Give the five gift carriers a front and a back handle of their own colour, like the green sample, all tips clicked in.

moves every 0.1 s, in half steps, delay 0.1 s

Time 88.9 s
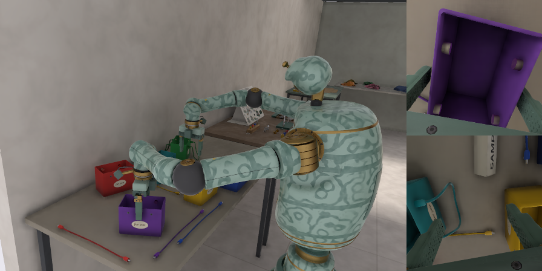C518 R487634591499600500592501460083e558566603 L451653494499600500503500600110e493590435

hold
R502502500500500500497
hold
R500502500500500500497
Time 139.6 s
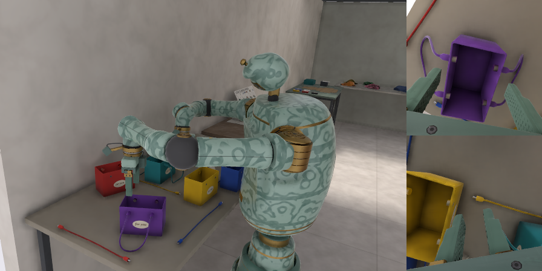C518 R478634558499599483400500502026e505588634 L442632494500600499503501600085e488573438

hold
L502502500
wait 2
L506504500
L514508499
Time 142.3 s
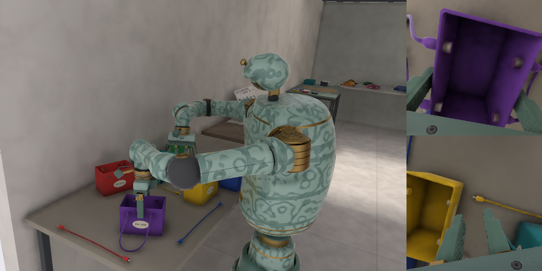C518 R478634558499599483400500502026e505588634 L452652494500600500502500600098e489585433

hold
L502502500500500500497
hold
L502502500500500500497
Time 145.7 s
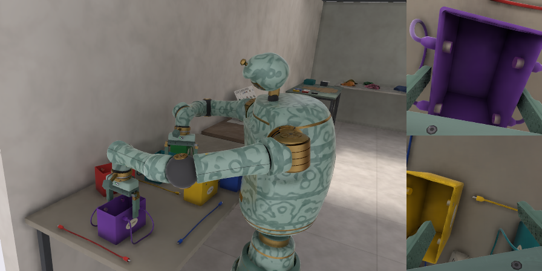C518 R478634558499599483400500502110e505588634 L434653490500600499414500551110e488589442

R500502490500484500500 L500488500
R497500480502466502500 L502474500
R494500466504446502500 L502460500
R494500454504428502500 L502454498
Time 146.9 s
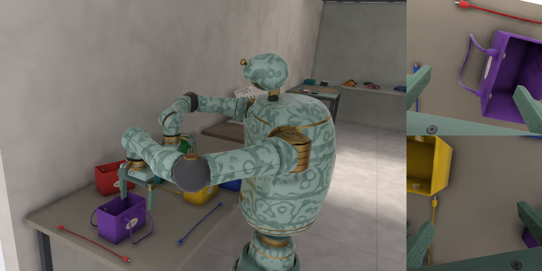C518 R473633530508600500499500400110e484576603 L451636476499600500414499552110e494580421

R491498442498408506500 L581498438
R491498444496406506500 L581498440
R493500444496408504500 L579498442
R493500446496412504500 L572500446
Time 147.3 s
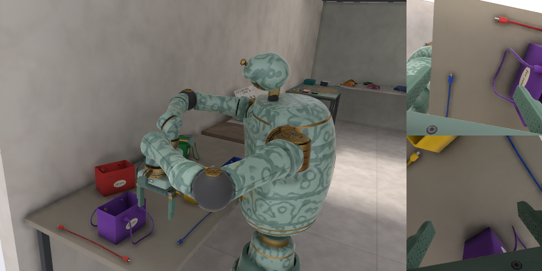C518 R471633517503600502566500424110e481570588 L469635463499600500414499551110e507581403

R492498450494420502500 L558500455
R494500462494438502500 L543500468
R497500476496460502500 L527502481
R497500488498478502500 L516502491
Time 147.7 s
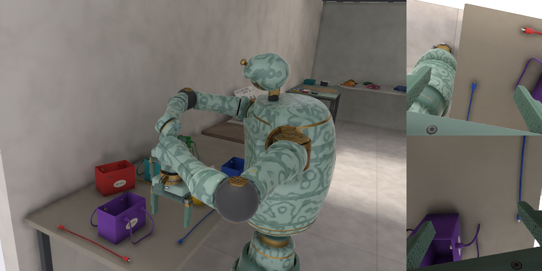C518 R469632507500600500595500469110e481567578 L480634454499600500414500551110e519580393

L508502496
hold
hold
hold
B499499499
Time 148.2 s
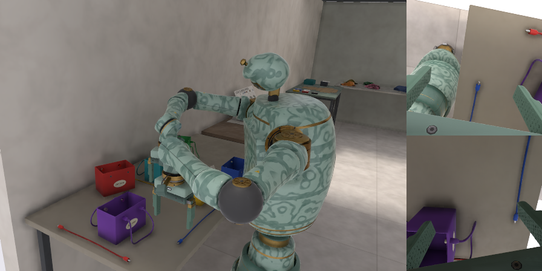C518 R469632506499600500597500475110e481567577 L481634453500600500414500551110e521580392

B494495497
B487489494
B481483490
B475479487
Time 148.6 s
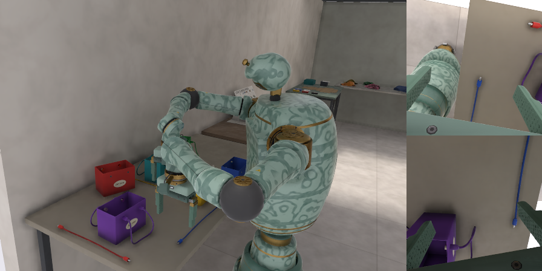C518 R471632509500600500597500474110e484567580 L483635456500600500415500552110e522580395

B470475484
B466470482
L502500502 B462467480
B459465478
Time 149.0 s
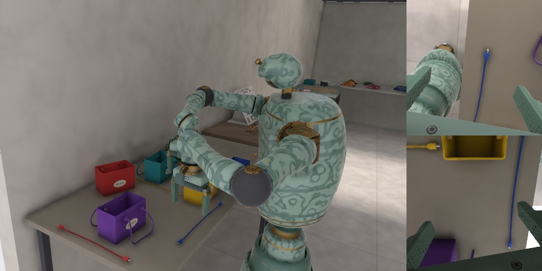C518 R486632529500600500595500469110e500567596 L495634475500600500418500557110e529580409

B457464477
B455463477
B455462477
B457464477
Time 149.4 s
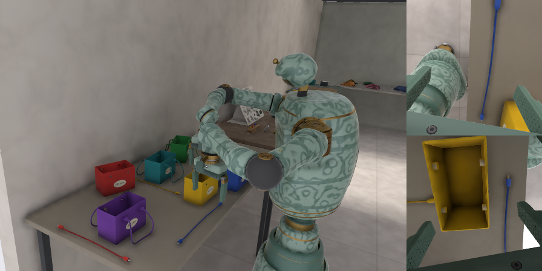C518 R506632553500600500593500462110e524567618 L511634498500600500422500563110e540580430

B459466478
B462468480
B466470482
B471474484
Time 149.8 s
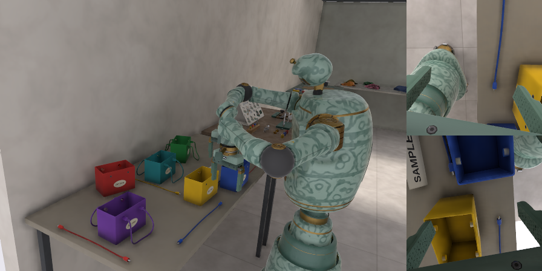C518 R526632573499600500590500456110e549567638 L527634518500600500426500568110e552580449

B476479487
B481484491
B487489494
hold
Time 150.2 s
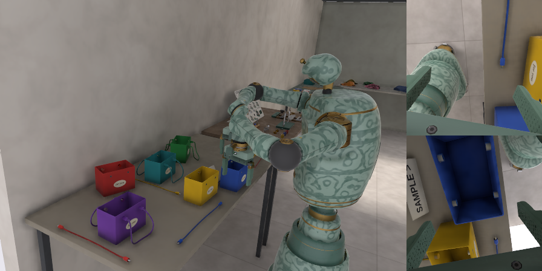C518 R538632584499600500588501453110e565567649 L537634529500600500429500570110e560580460

hold
hold
hold
hold
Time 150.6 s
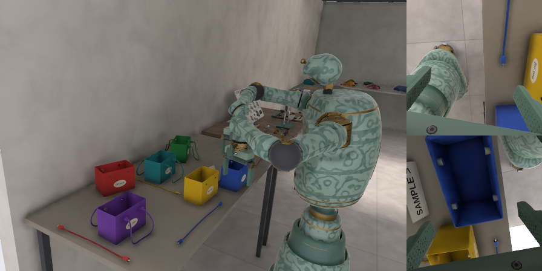C518 R538632584500600500588500453110e567567650 L537634529500600500429500570110e561580461

hold
hold
R504506506
R509512516
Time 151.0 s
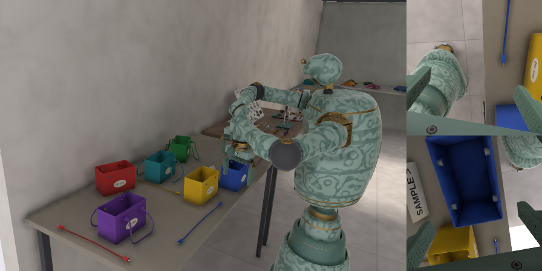C518 R538632585499600500588500453110e567567650 L537634529500600500429500570110e561580461

R513524527
R518534533
R515546527
R511556519
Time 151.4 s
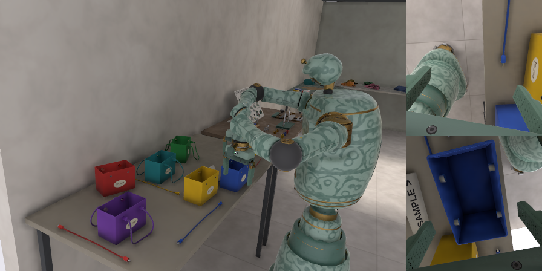C518 R541637590499600500588501453110e568569656 L537634530500600500429500570110e561580461

R504558510500500498500
R502556502
R502542500
R500526500
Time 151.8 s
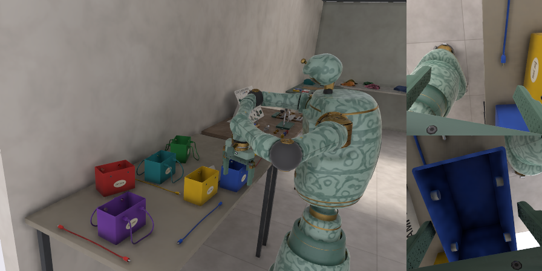C518 R542650592500600500588500453110e568576657 L537634529500600500429500570110e561580461

R500514500
hold
hold
R502500500
R502500500500500500497
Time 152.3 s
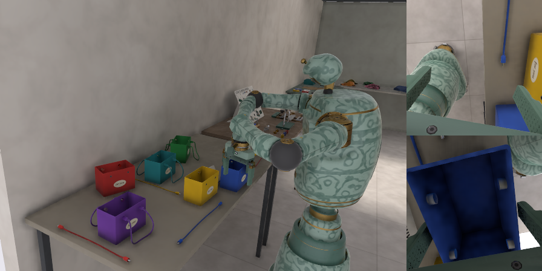C518 R542653592500600500588500453110e568579657 L537634529500600500429500570110e561580461

hold
hold
R500502500500500500497
hold
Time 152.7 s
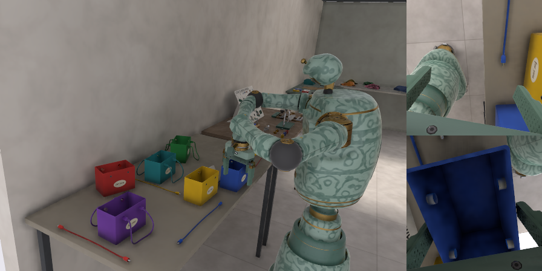C518 R542652592500600500588500453104e568578657 L537634529500600500429500570110e561580461

R502502500500500500497
hold
R500502500500500502497
hold
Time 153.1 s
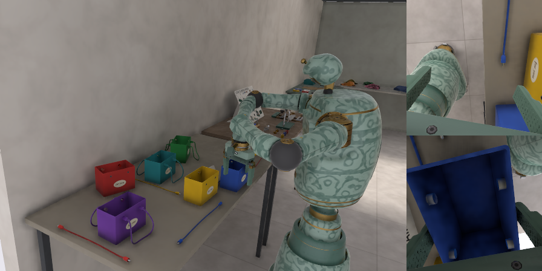C518 R542652592500600500588500453101e568579657 L537634529500600500429500570110e561580461

R502500500500500500497
R502500500
R500502500500500500497
hold
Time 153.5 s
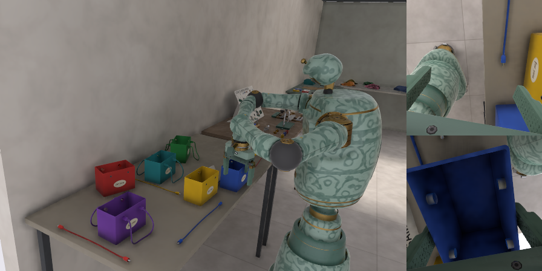C518 R542652592500600500588500453095e568578657 L537634529500600500429500570110e561580461

R502502500500500500497
hold
R502502500500500500497
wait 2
R500500500
R500488500
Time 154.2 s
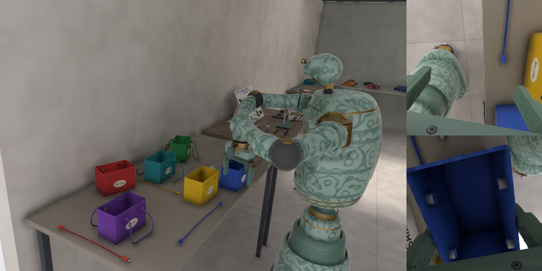C518 R542653592500600500588500453090e568578657 L537634529500600500429500570110e561580461

R500476504
R503468516
R504462534
R503452562
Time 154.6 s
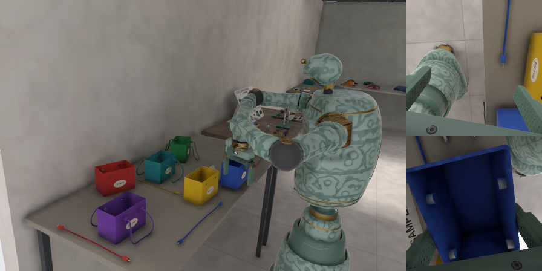C518 R542648594500600500588500453090e569575659 L537634529500600500429500570110e561580461

R504446586500504500500
R505452606500514500500
R506464618500528500500
R506478624500544498500
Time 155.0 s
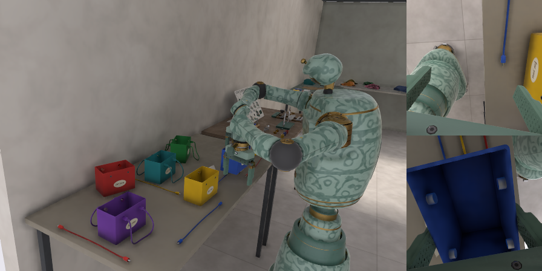C518 R543637612499600500586500449090e577568674 L537634529500600500429500570110e561580461

R506492628502558498500
R506506628502568500500
R508514626502576500500
R508522628500582500500
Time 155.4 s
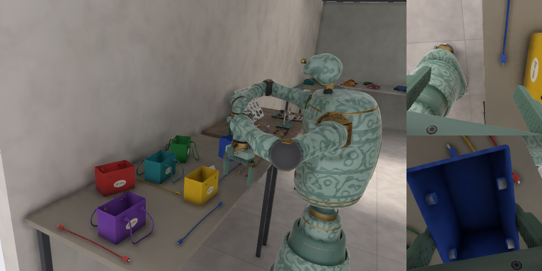C518 R544634639500600500558500418090e592567692 L537634530500600500429500570110e561580461

R506528628500584500500
R504530626502584498500
R504534620502584498500
R505540606502574500500
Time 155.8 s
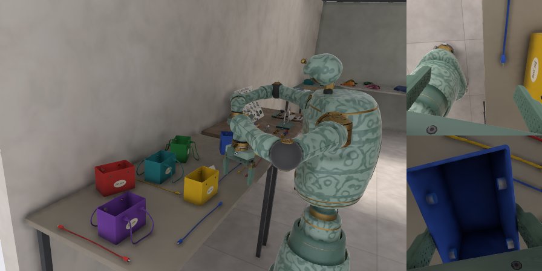C518 R546639668500600499498499400090e608572703 L537634530500600500429500570110e561580461

R504544588502560500500
R503544556502538500500
R501542526502516500500
R500530506
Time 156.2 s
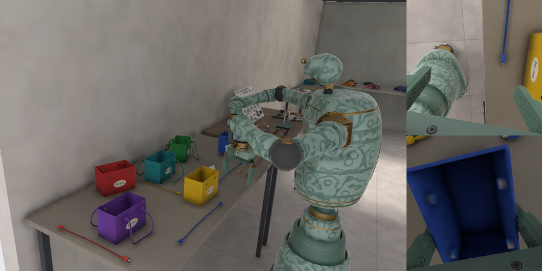C518 R547649687500600500454500411090e614577706 L537634530500600500429500570110e561580461

R500518500500500502500
hold
hold
hold
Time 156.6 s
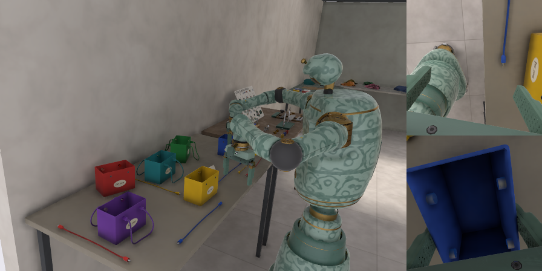C518 R547653688500600500453500412090e614579706 L538634529500600500429500570110e561580461

R500506500500500500520 L500502500500500500497
hold
hold
L502502500500500500497
L502500500
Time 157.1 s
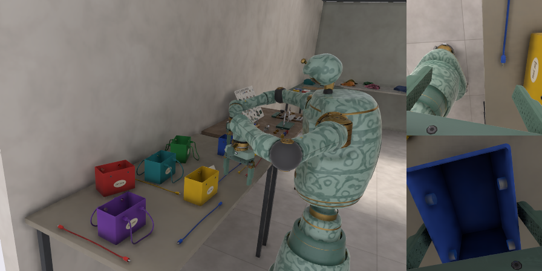C518 R546653688500600500452500412110e614579706 L537634530500600500429500570107e561580461

L502500500500500500497
L500502500
L500502500500500500497
hold
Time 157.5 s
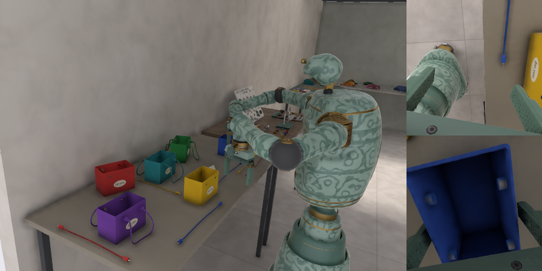C518 R546653688500600500453500412110e614579706 L537634530500600500429500570101e561580461

L502502500500500500497
hold
L500502500500500500497
hold
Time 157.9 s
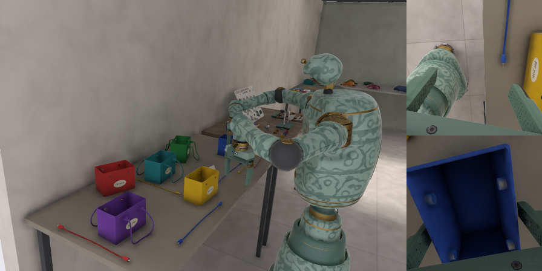C518 R546653688500600500453500412110e614579706 L538634530500600500429500570095e561580461

L502502500500500500497
hold
L500502500500500500497
hold
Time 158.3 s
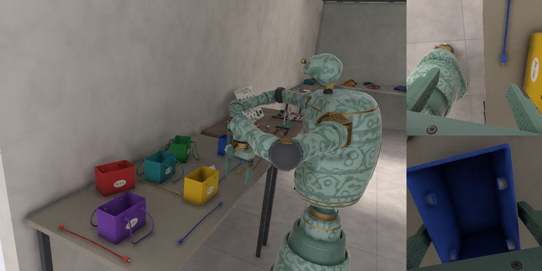C518 R546653688500600500453500412110e614579706 L538634530500600500429500570089e561580461

L500502500500500500497
hold
L502500498500500500497
hold
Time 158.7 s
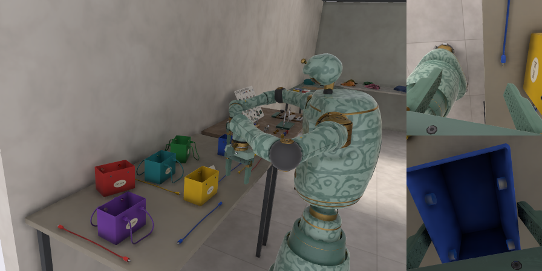C518 R546653688500600500453500412110e614579706 L537634530500600500429500570083e561580461

L502502500500500500497
hold
L500502500500500502497
hold
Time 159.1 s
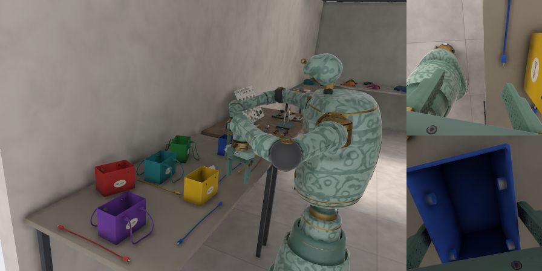C518 R546653688500600500453500412110e614579706 L538634529500600500429500570077e561580461

L502502500500500500497
hold
L500502500500500500497
hold
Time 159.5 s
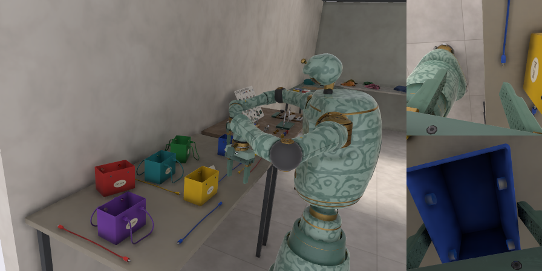C518 R546653688500600500453500412110e614579706 L538634530500600500429500570071e561580461

L502500500500500500497
hold
L500502500500500500497
hold
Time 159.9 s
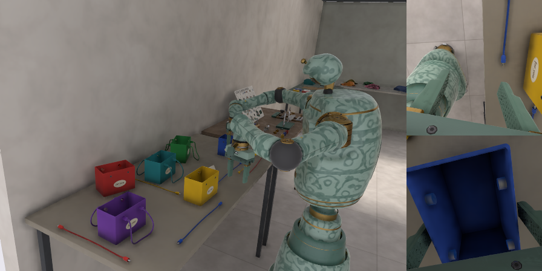C518 R546653688500600500453500412110e614579706 L538634530500600500429500570065e561580461

L500502500500500500497
L502502500
L502502500500500500497
hold
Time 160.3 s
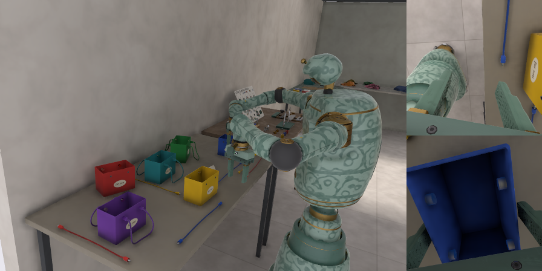C518 R546653688500600500453500412110e614579706 L537634530500600500429500570059e561580461

L500502500500500500497
hold
L502502500500500500497
hold
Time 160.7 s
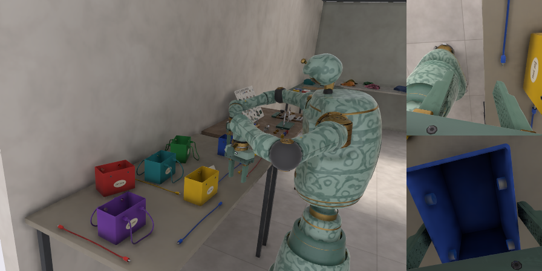C518 R546653688500600500453500412110e614579706 L537634530500600500429500570053e561580461

L500500498500500500497
hold
L502502500500500500497
hold
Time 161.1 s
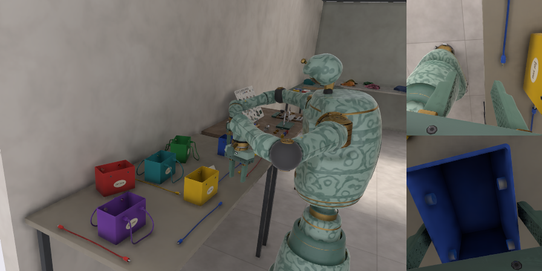C518 R546653688500600500453500412110e614579706 L537634529500600500429500570047e561580461

L500502500500500500497
hold
L502502500500500500497
hold
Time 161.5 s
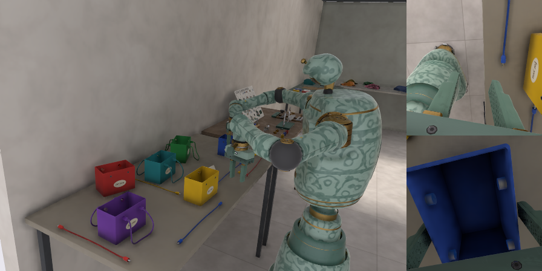C518 R546653688500600500453500412110e614579706 L537634529500600500429500570041e561580461

L500502500500500500497
R502496500 L498502496500506500500
R502486500 L491506488502516500497
R502466500 L481510477502532498500
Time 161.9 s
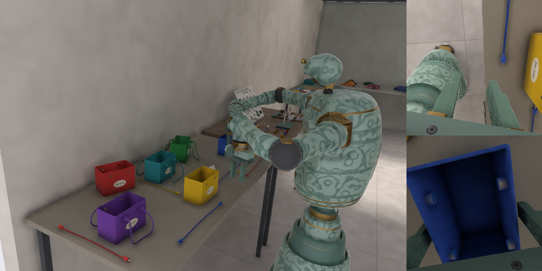C518 R547653688500600500453500412110e614579706 L537634529500600500429500571035e561580461

R502446498500498498500 L468516461502554498497
R502436492500486498500 L458520450502572498500
R507434480498466496500 L449524442502586496497
R514436461498448494500 L445526439502592494500
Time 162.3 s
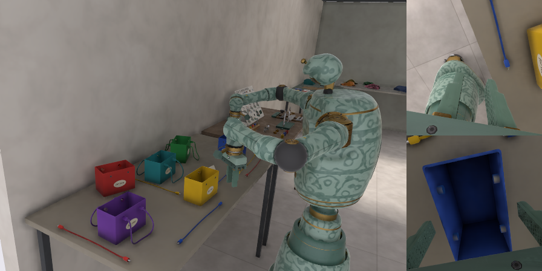C518 R547642687500600500457500410110e615575706 L530637522502600501463500593029e564579458

R517440443500440494500 L445526437500594496500
R515452433500440494500 L447524436500594496500
R507470432500446494500e465470482 L445524437498594496500
R491496436500450494500 L443526439498594496500
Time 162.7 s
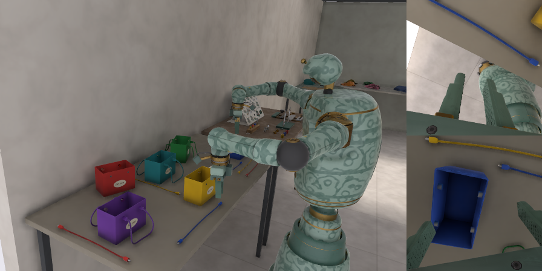C518 R550628676504600500498500400110e613568705 L518643508506600498533500594026e565578457

R473524443500450494500 L445526439498594496500
R470546451500450494500 L445526439496594498500
R478560461502450496500 L445524439494594500500
R501572472502444496500 L445524439494594500500
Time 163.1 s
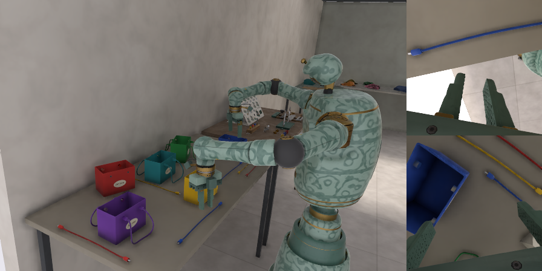C518 R545632663508600503537500407110e601567699 L505648494506599492587499549026e562577460

R529582479502436496500 L445524439494594500500
R547580484504438496500 L449524442496588500500
R552568490504444498500 L453520448496580500500
R544548494502456498500 L462516460496564502500
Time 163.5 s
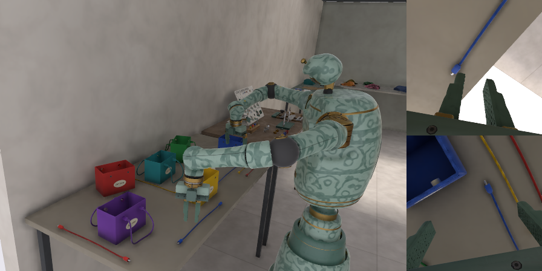C518 R548647658509599509571500429110e597572696 L494653482499599487599500490026e559579463

R530530499502474498500 L477512473496542502500
R518516499500486500500 L487508487498524502500
hold
R502502500500500500500
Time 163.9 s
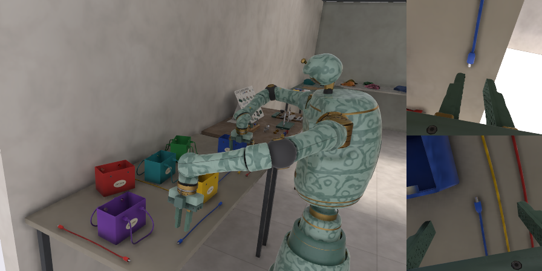C518 R556656657507599514588500453110e599575698 L487656474493599486587499450026e558580465

hold
hold
hold
R502502500500500500460
R502502500500500500460
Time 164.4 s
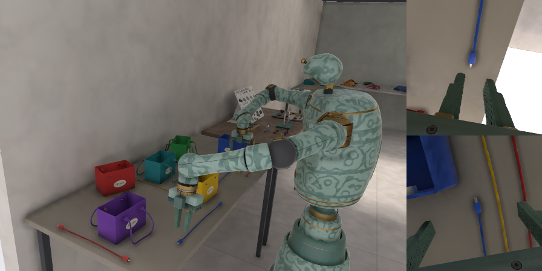C518 R557656657507599514589500454110e599575698 L487656474492599486586500448026e558580464

R500502500500500500460
R500502500500500500460
R502502500500500500461
hold
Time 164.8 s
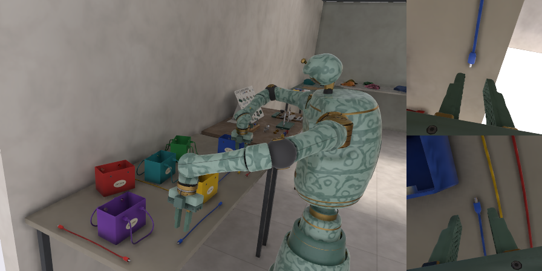C518 R557656657507599514589500454026e599575698 L487656474492599486586500448026e558580464

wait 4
R500502500
R500512498 L500510504500498500500
R500524496500502500500 L500522510500496500500
R500542492 L501540516500494500500
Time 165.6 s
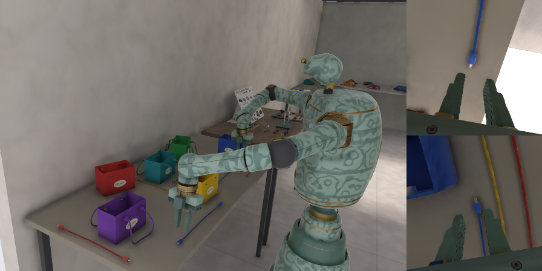C518 R557656657507599514589500454026e598575697 L487656474492599486586500449026e558580465

R500558490500502500500 L501552520500492500500
R502558492 L501554514
R502548496 L500548506500498502500
R502532500 L502532502
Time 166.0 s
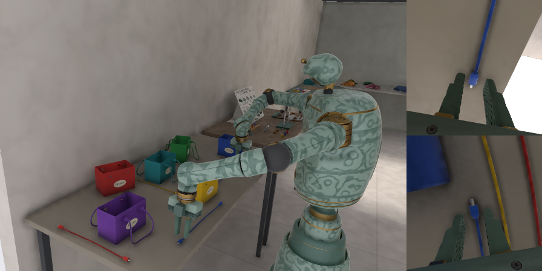C518 R557667655508599514588500452026e595581695 L487666478493599486588499453026e556586469

R500518500 L502518500
R500510500
R500510500500500500500 L500504500
hold
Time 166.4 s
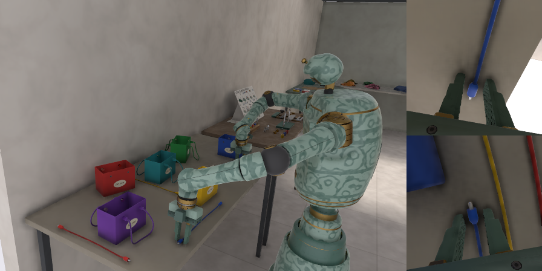C518 R557671655507599514588500452026e595584694 L487671478492599486588500453026e555588470

hold
R500510500500500500475 L500504500500500498474
hold
hold
hold
